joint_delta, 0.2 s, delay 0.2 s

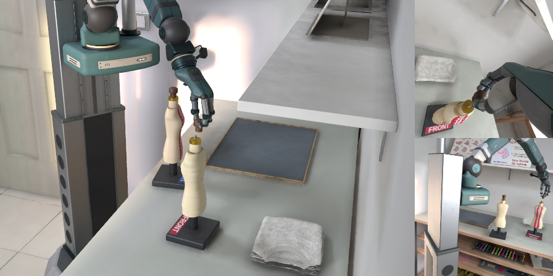R joints 4 38 90 15 0, 712 -35 360, 0 0 -100, 100 -8 0, 21, tips 15 28 125, 24 62 125, 6 65 126. Torso joints 827. Base. Camera 1679 -737 861, -73 55 -42, 59 81 3

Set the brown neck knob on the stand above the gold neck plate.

R504498521486500485t501513497i499495498m500494498 B500500500
